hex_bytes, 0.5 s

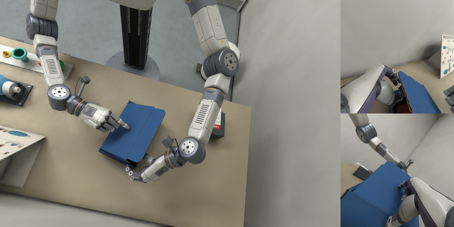R -69 710 179, 66 68 -30, 62 -73 -29, 64, tips 15 -7 124, 15 100 125, 6 43 74, -10 40 66, -21 39 59. L -9 687 41, -67 68 31, 41 -1 91, 21, tips 15 -29 124, 24 -65 126, 7 -65 125, -10 -40 65, -22 -39 60. Camera 1612, 17 93 32, 98 -18 0

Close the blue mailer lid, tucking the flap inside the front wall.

8008008008008008005738008008008008008008008008008008008008008008007EB7B73E8800800800C8B800800800800800800800800800800800800800800800
